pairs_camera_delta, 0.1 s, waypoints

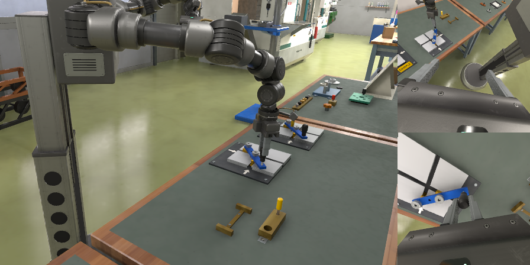R 228 62 1154, -4 92 40, 18 40 -90, 24. L -36 -423 1483, -4 88 -46, -100 -5 -1, 110. Base. Camera 610, 4 -92 -40

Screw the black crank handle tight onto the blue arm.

R: position x=+0 y=+6 z=+2 rotation rx=+0.0 ry=+0.0 rz=+0.0 grip=-6 | L: position x=+0 y=+0 z=+0 | base forward=+0 left=+0 turn_left=+0.1
